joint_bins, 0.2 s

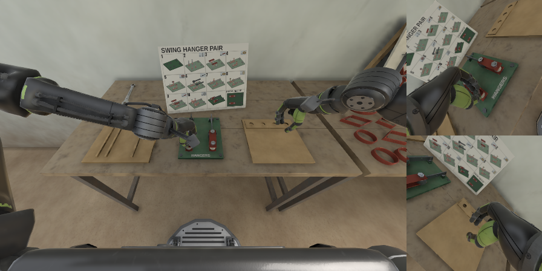R joints 122 77 -113 124 79 -62 36, 435 -287 120, 0 -1 -100, 97 25 -1, 24, tips 15 27 124, 24 66 125, 6 66 125, -10 40 66, -21 39 59. L joints 115 35 -120 130 54 -54 83, 410 57 53, 4 -1 -100, -89 46 -3, 10, tips 16 -35 124, 24 -59 125, 6 -62 125, -10 -40 61, -21 -39 55. Torso joints 329. Base. Head 0 50. Camera 99 -1 463, 64 0 -77, 0 -100 0

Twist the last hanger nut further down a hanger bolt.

129 128 128 128 129 127 127 64 128 128 128 128 128 128 128 128 128 128 128 128 128 128 128 141 135 110 117 157 181 55 0 127 129 128 128 128 128 128 128 128 128 127 128 128 128 128 127 128 128 128 128 128
